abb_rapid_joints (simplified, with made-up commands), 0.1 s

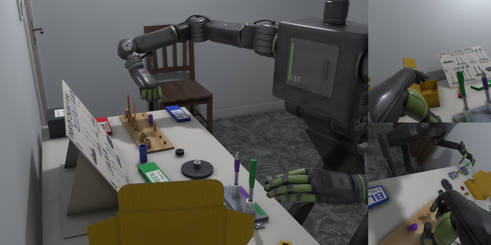R joints 101 83 -114 72 130 -94 -116, 338 -507 105, 0 2 -100, -21 98 2, 14, tips 18 27 106, 17 67 108, 6 43 74, -10 40 66, -21 39 60. L joints -15 13 23 127 83 -57 -27, 396 199 123, 42 -67 -61, -74 14 -66, 96, tips 15 12 123, 21 -106 124, 4 -106 125, -13 -107 122, -28 -104 102. Torso joints 396. Base. Camera 967 656 600, -51 -76 -40, -83 56 -1
T_ROB_R: MoveAbsJ [100.9,82.9,-113.5,72.5,129.5,-94.5,-115.9], v10, fine, tool0;
T_ROB_R: g_MoveTo 13.6;
T_ROB_R: Set_thumb [17.6,26.8,106.1];
T_ROB_R: Set_index [17.2,67.4,108.0];
T_ROB_R: Set_middle [6.5,43.4,73.8];
T_ROB_R: Set_ring [-9.5,40.3,65.9];
T_ROB_R: Set_little [-21.1,39.2,59.9];
T_ROB_L: MoveAbsJ [-14.5,13.2,23.0,126.9,83.2,-57.3,-27.1], v10, fine, tool0;
T_ROB_L: g_MoveTo 96.0;
T_ROB_L: Set_thumb [15.0,12.0,123.1];
T_ROB_L: Set_index [21.1,-105.7,124.2];
T_ROB_L: Set_middle [4.0,-106.2,125.3];
T_ROB_L: Set_ring [-12.6,-106.9,121.5];
T_ROB_L: Set_little [-28.1,-104.4,102.2];
Set_torso [395.8];
Set_base [0.0,0.0,0.0];

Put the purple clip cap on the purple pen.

T_ROB_R: MoveAbsJ [100.7,79.9,-118.9,68.0,129.8,-94.1,-124.4], v300, fine, tool0;
T_ROB_R: g_MoveTo 14.0;
T_ROB_R: Set_thumb [17.5,26.1,106.1];
T_ROB_R: Set_middle [6.5,43.7,73.0];
T_ROB_R: Set_ring [-9.5,39.6,65.3];
T_ROB_R: Set_little [-20.9,39.2,60.0];
T_ROB_L: MoveAbsJ [-14.4,13.4,23.1,127.1,83.1,-57.4,-26.7], v30, fine, tool0;
Set_torso [393.9];
